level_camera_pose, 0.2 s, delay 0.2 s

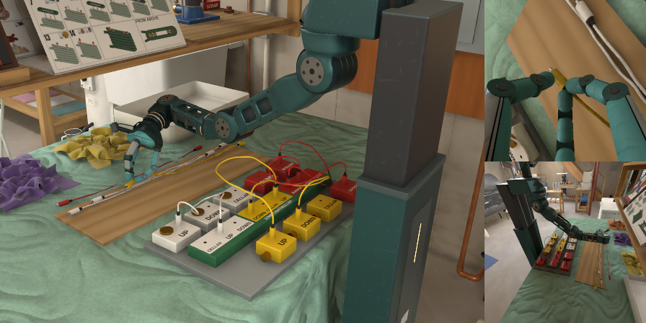R -288 682 1376, -25 80 -55, 33 60 73, 12, tips 0 -23 153, 9 5 149, -8 5 149. Base. Camera 1549, 1 42 91, 100 -2 0
R428670594475580445533560573012t500500500i500500500m500500500 B500500500

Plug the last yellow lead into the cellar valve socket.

R428668594475580445533560573000t500499500i487493492m513493492
